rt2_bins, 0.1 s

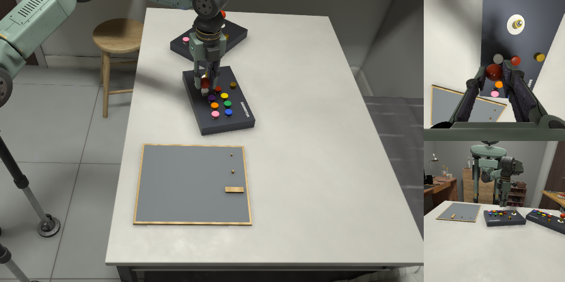R 769 95 101, 0 -1 -100, 97 26 0, 29. Camera 649 -707 789, 13 64 -76, 99 -11 7

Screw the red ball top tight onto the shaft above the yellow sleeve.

0 132 144 129 128 128 139 213
